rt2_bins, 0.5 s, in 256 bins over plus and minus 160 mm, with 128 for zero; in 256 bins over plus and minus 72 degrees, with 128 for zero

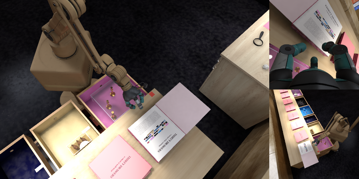R 527 -378 102, 53 -50 -69, -52 -83 19, 46, tips 0 -34 119, 29 17 120, -29 17 119. Camera 500 -816 1151, 0 45 -89, 100 4 2

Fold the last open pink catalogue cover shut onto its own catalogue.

0 209 205 122 97 162 160 166 128 128 128 128 128 128 128 128 128
